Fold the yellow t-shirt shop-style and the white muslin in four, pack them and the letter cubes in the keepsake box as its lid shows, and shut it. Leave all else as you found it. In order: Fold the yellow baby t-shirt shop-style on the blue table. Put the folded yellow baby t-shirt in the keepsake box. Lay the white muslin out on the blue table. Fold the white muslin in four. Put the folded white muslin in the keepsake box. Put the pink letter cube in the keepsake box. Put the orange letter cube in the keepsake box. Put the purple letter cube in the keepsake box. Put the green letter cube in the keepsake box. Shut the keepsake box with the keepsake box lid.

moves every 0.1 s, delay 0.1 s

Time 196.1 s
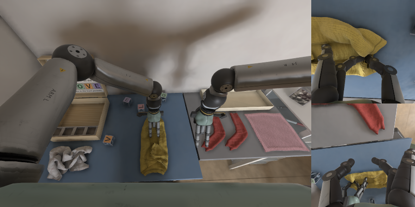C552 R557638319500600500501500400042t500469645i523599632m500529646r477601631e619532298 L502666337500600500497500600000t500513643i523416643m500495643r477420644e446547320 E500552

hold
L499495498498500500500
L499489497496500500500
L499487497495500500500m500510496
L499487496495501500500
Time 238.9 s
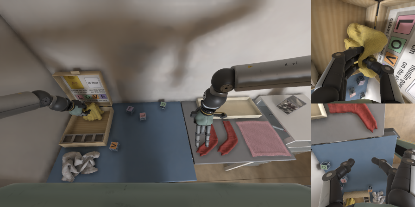C552 R557638319500600500501500400042t500469645i523599632m500529646r477601631e619531298 L384664361500588547495453588001t500506643i523494644m500488647r477494645e366555268 E500552

L501507488
L501507488501500500500
L501506489502500500500
L501507488
L501507488
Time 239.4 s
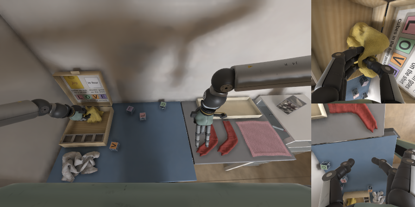C552 R557638319500600500501500400042t500469645i523599632m500529646r477601631e619531298 L384669355500587549495451587001t500506643i523494644m500488647r477494645e365557264 E500552

L501506489e498506493
L501506488
L501507488499500500500
L502506489
L502506489499501500500
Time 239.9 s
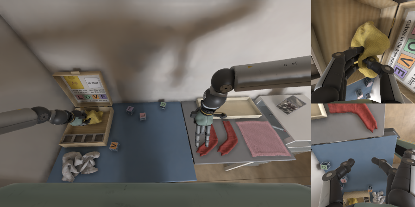C552 R557638319500600500501500400042t500469645i523599632m500529646r477601631e619531298 L384674350500587549495451587001t500506643i523494644m500488647r477494645e364560261 E500552

L501506488
L501506489499500500500
L500503492
hold
L501499499
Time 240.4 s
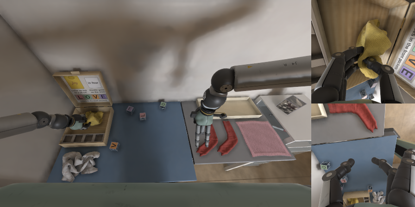C552 R557638319500600500501500400042t500469645i523599632m500529646r477601631e619531298 L384677345500588548495453588001t500506643i523494644m500488647r477494645e363560259 E500552

hold
hold
hold
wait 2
L501501496498500501500
L501503493496500501500
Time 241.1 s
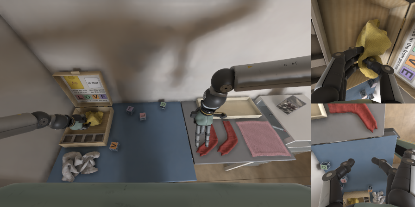C552 R557638319500600500501500400042t500469645i523599632m500529646r477601631e619531298 L385677345500588547496453588001t500506643i523494644m500488647r477494645e364560260 E500552

L501503492495500500500
L501503492495500500500
L501503492495500500500
L501504491495500500500
L501503491495500500500
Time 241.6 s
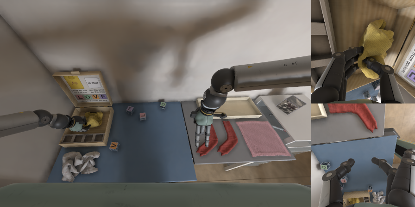C552 R557638319500600500501500400042t500469645i523599632m500529646r477601631e619531298 L385680340500593538496462592001t500506643i523494644m500488647r477494645e364560262 E500552

L501503491495500501500
L501503492495500501500
L501503492495499500500
L501503491495499500500
L501503491495500500500
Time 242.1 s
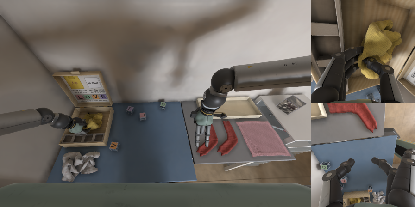C552 R557638319500600500501500400042t500469645i523599632m500529646r477601631e619531298 L385682337499595530495470595001t500506643i523494644m500488647r477494645e365560264 E500552

L501503490494501500500
L501504489494500500500t500493497
L501503490
hold
hold
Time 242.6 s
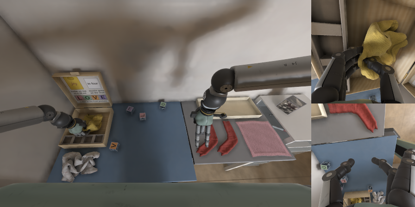C553 R557638318500600500501500400042t500469645i523599632m500529646r477601631e619531298 L385683334499597523495477597000t500507643i523494644m500489647r477494645e366561265 E500552

hold
hold
hold
hold
hold
hold
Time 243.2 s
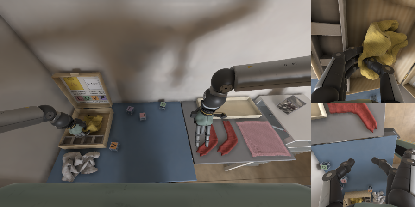C552 R557638319500600500501500400042t500469645i523599632m500529646r477601631e619531298 L385683333499598522495478597000t500507643i523494644m500489647r477494645e366561266 E500552

hold
hold
hold
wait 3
L500497500497501500500t500495498i500500501m500506498r500501500
L500493502495501500500t500499500i500498501m500504499r500498501
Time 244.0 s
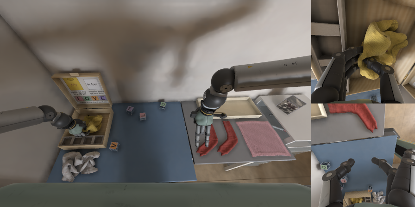C552 R557638319500600500501500400042t500469645i523599632m500529646r477601631e619531298 L385683333500598520496480598001t500507643i523494644m500488647r477494645e366561267 E500552

L501491503495500500500t500508502i500492502m500498500r500492502
L501490501495500500500t500507502i500494502m500500499r500495502
L501489499496500500500t500510502i500493501m500497499r500493501
L501488498497500500500t500505501i500498501m500499500r500498501
L501488497497500500500t500505500i500496500m500496500r500496500
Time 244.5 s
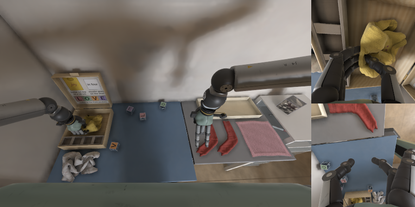C552 R557638319500600500501500400042t500469645i523599632m500529646r477601631e619531298 L385678334500599512496488599012t500515645i523487647m500486646r477487647e367559269 E500552

L501489497497500500500t500502500i500498500m500499500r500498500
L501489498498500500500t500504500i500495500m500496500r500495500
L501489499498500500500t500501500i500498500m500499500r500498500
L501488499497500500500t500504500i500496500m500496500r500496500
L501488500t500507500i500493500m500493500r500494500
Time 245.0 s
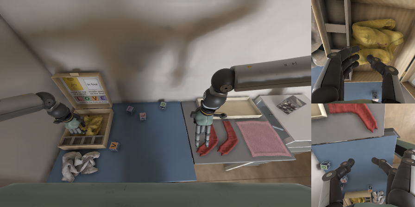C552 R557638319500600500501500400042t500469645i523599632m500529646r477601631e619531298 L385672333500600507496493600018t500519645i523483647m500483646r477483647e367557270 E500552

L501489499499500500500t500510500i500490500m500490500r500490500
L500489498498500500500t500512500i500489500m500488500r500489500
L501489499t500511500i500489500m500489500r500489500
L501489500499500501500t500508500
L501489499499500500500
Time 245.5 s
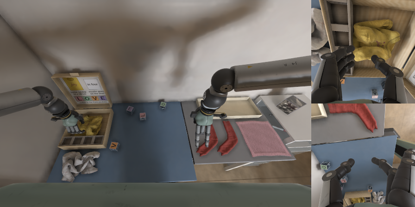C552 R557638319500600500501500400042t500469645i523599632m500529646r477601631e619531298 L385667333500600505496495600046t500532645i523469647m500468647r477469647e367555269 E500552

L501489499498500500500
L501489499
L501489500499500500500
L501489499499500500500
L500489499498500500500
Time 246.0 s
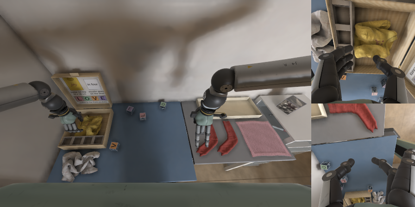C552 R557638319500600500501500400042t500469645i523599632m500529646r477601631e619531298 L385661333500600502496498600050t500534645i523467647m500467646r477467647e367553269 E500552

L500489499
L501489499499500500500
hold
L501497499
hold
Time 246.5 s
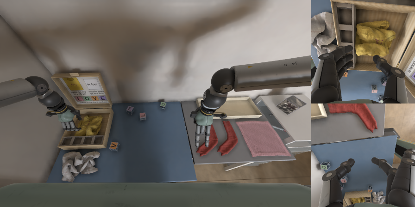C552 R557638319500600500501500400042t500469645i523599632m500529646r477601631e619531298 L385658333500600500496500600050t500534645i523467647m500467646r477467647e367552269 E500552

hold
L501499500500493500500t500499500i500501500r500501500
Re498500501 L500500501500487500500t500495499i500503499m500502499r500503499e503498507
L500500502500484501500t500498500i500502500m500501500r500502500
L501500502500484501500t500496500i500504500m500504500r500505500
L501502500500484500500t500497500i500504500m500504500
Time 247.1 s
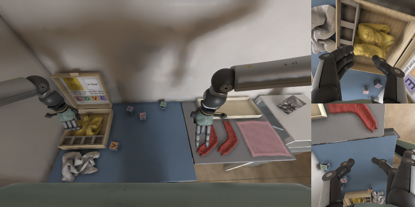C552 R557638319500600500501500400042t500469645i523599632m500529646r477601631e619531298 L385658334500600500471500596044t500531645i523470647m500469646r477471647e368551271 E500552

L500503501500484500500t500496500i500505500m500504500r500505500
L500503501500484500500i500504500m500504500
L500503501500484500500t500497500i500501500m500501500
L500504500500484501500t500493498i500503499m500503499r500503499
L501504501500485501500t500498500i500503500m500502500r500503500
